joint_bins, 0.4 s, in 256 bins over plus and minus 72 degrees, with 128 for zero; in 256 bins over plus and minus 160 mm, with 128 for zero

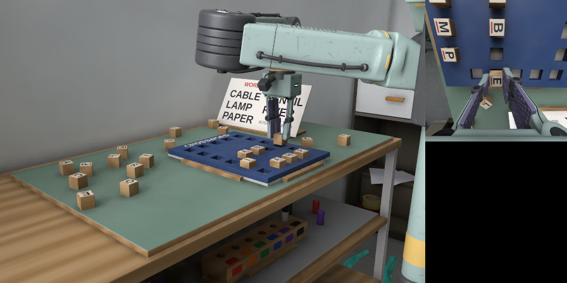R joints -71 96 86 123 -98 -90 14, 624 66 70, 0 0 -100, 91 42 -1, 25. Torso joints 609. Base. Camera -298 618 335, 90 -36 -27, -37 -93 -1

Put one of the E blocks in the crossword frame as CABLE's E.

128 127 130 128 130 129 128 34 128 128 128 128
